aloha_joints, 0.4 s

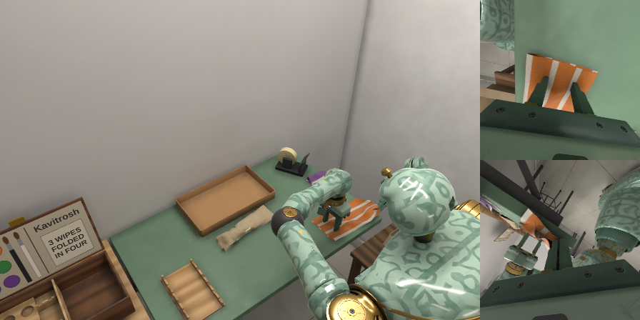R joints 20 40 15 95 153 -135 -75, 436 -326 10, 0 87 -49, -67 -36 -64, 2. L joints 105 -10 -100 72 122 -96 21, 485 -120 14, -1 -1 -100, 100 1 -1, 44. Torso joints 198. Base. Camera -110 647 1087, 65 -42 -64, -57 -82 -4
[1.824, -0.175, -1.737, 1.251, 2.131, -1.684, 0.375, 0.40, 0.347, 0.698, 0.261, 1.661, 2.669, -2.350, -1.313, 0.02, 0.198, 0.000, 0.000, 0.000]

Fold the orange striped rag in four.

[1.819, -0.176, -1.738, 1.247, 2.129, -1.682, 0.371, 0.49, 0.337, 0.702, 0.263, 1.663, 2.666, -2.342, -1.381, 0.00, 0.199, 0.000, 0.000, 0.000]
